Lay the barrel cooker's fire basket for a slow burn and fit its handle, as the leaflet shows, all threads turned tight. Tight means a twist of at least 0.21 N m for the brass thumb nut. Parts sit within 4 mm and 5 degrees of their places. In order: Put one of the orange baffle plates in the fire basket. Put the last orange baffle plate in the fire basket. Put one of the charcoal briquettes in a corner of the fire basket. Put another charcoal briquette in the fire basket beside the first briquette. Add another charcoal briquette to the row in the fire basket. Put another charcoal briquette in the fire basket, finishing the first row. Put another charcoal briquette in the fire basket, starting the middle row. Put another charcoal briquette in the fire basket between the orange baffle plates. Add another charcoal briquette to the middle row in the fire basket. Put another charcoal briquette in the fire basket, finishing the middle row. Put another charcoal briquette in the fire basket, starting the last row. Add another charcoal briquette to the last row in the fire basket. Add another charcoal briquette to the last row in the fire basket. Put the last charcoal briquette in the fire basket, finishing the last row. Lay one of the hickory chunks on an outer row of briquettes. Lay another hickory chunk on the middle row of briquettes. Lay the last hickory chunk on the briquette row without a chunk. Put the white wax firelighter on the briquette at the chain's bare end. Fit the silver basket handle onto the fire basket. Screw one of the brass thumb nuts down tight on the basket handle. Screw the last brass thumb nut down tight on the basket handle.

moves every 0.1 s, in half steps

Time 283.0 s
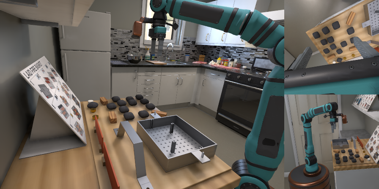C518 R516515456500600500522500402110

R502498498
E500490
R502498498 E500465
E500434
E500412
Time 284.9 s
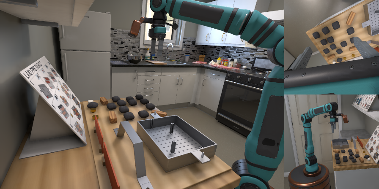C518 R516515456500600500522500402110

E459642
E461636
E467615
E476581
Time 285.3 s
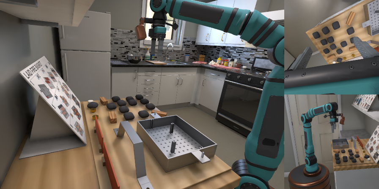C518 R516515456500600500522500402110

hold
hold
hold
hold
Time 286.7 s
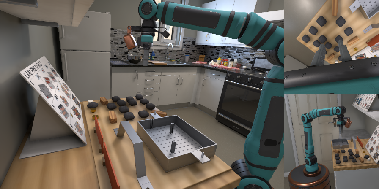C518 R502528435501600500486500401034

R416576364500562502500
R416578363500562502500
R416578363499564502500
R416578364498564501500
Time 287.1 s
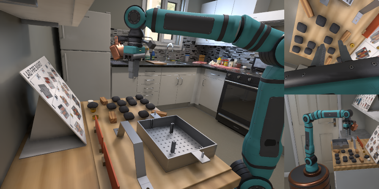C518 R491538417500600501459501409034

R417578364498564501500
R416576364498562501500
R415578362498562501500
R416576362498562501500
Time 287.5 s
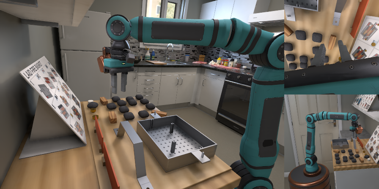C518 R478550397501600500432501427034

R417576367499562501500
R427568379499556501500
R437558398499548502500
R458538429499532502500
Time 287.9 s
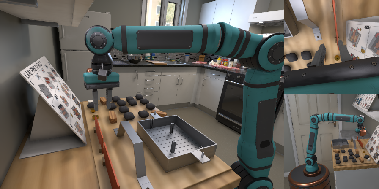C518 R465562377500600500412500453034

hold
hold
hold
hold
hold
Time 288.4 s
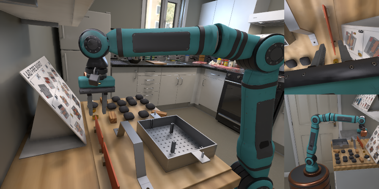C518 R463564374500600500410500457034

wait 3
R504496500
hold
hold
R503526499
R503558499500502500500
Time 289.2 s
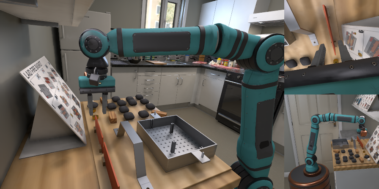C518 R463564374500600500410500457034

R503586499
R504592500
R504572500
R504546500
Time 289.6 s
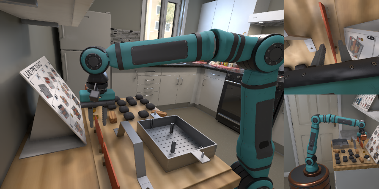C518 R464577374500600500409500458034

hold
hold
hold
R502498501501500498466
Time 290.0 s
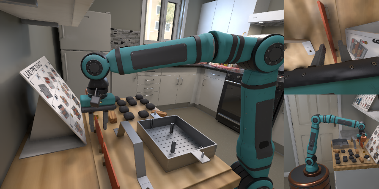C518 R464580374500600500409500458034

hold
hold
hold
hold
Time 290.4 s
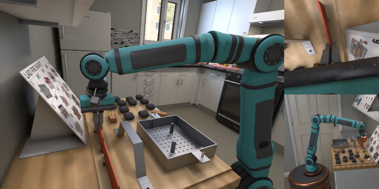C518 R464580374501600500409501458004

hold
R503466499
R503432499
R504380500
R515348500
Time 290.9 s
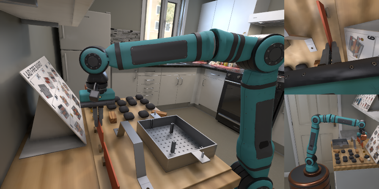C518 R464573374501600500409501458004

R557362505
R606396509
R653440513499500502500
R678470516
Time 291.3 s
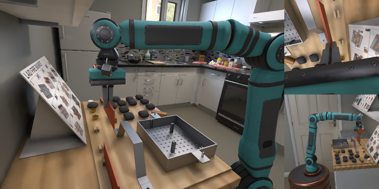C518 R475556375500600500409500458004

R688490517
R690500518
R688514517
R678530516
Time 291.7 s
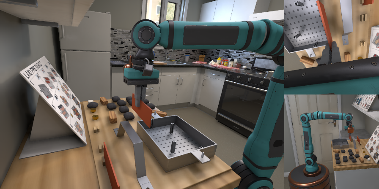C518 R503555377499600500409499458004

R637554513
R591570509
R547560504
hold
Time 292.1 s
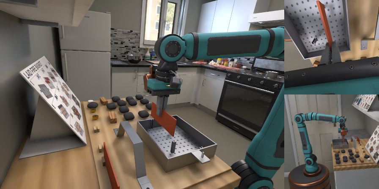C518 R520563379499600500409499458004

hold
hold
R504496502
hold
hold
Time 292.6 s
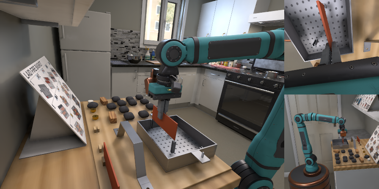C518 R521566379500600500409500458004

R502498501
R501500503
R501504503
R501512503
R502526501
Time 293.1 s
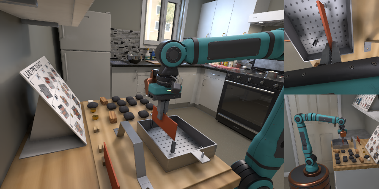C518 R521567379500600500409500458004

R502542501
R502552501
R502556501
R502544501
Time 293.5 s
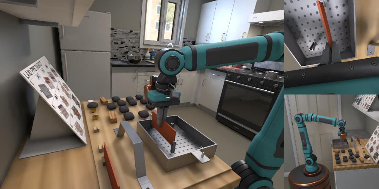C518 R521574380500600500409500458004

R502530501
hold
R503504499
hold
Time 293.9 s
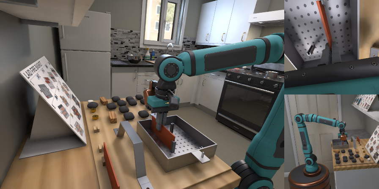C518 R521578380500600500409500458004

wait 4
R502498501
hold
hold
R502500501500500500510
hold
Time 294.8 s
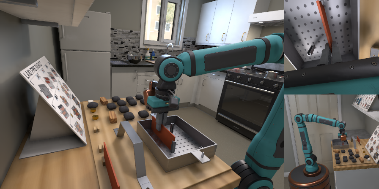C518 R521579379500600500409500458005

hold
hold
hold
hold
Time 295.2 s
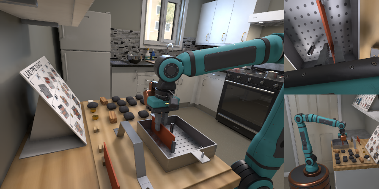C518 R521579380500600500409500458014

R503474499
R501444498
R495404491
R485382480
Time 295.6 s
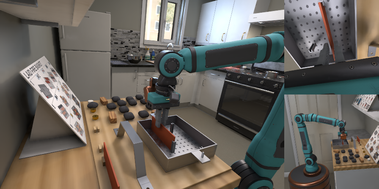C518 R521573379500600500409500458014

R458402448
R432440413500500500520
R410478385
R399498371
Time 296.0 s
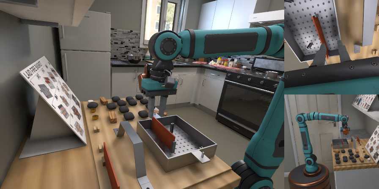C518 R515561372500600500409500458030

R396506368
R394508367
R394510367
R396510368
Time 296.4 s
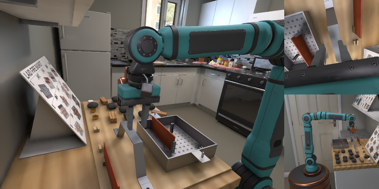C518 R499562352500600501409500458034

R407510382
R424508403
R451506435
hold
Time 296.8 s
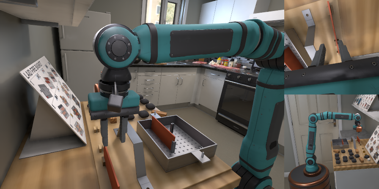C518 R484564334500600501409500458034

hold
hold
hold
R500498500
R500502500
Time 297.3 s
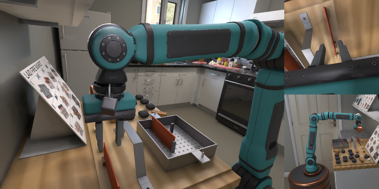C518 R483564332500600500409500458034

R499528502
R500558504
R500582504
R500590504
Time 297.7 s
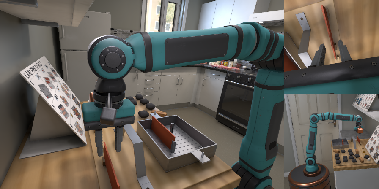C518 R482570332500600500409500458034

R500570504
R501546503
hold
hold
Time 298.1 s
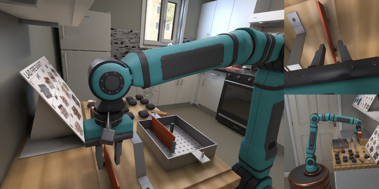C518 R482579333500600500409500458034

hold
R502498501500500500466
hold
hold
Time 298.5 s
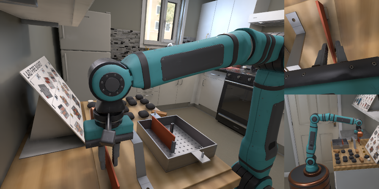C518 R482580333500600500409500458010

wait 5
R501496503
hold
hold
R502466501
R502430501
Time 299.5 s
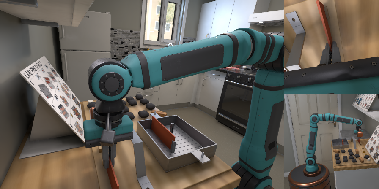C518 R482580333500600500409500458004

R504380502
R512352508
R547362531
R588394558
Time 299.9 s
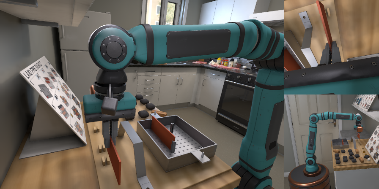C518 R484562334500600500409500458004

R624438584
R648468600
R656488606
R660498607
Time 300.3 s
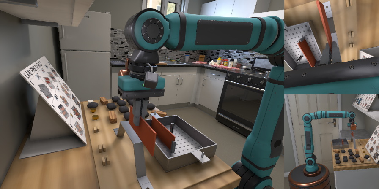C518 R503554347500600500409500458004

R660500607
R660504607
R658514606
R648530599
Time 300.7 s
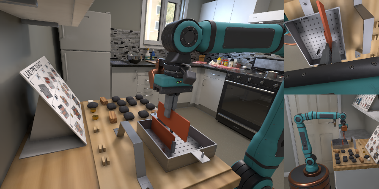C518 R526555363500600499409499458004

R616554578
R576570551
R539560525
hold
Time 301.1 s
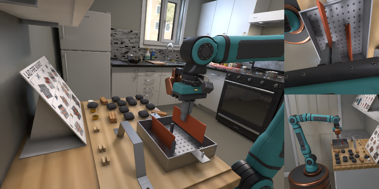C518 R541564372500600500409500458004

hold
R505500503
hold
hold
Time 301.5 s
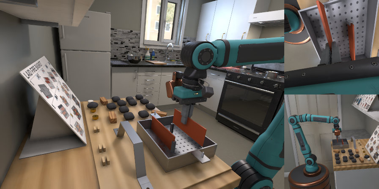C518 R542566373500600500409500458004

R501498503
R499500502
R499506502
R501514503
R502528501
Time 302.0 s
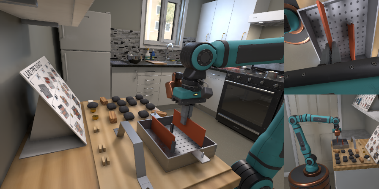C518 R541567373500600500409500458004

R502542501
R502554501
R502556501499500502500
R502544501
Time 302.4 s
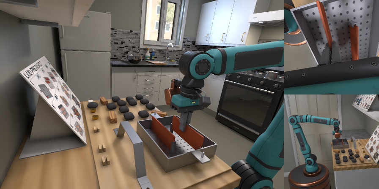C518 R541575373500600500409500458004

R502528501
R502514501
hold
hold
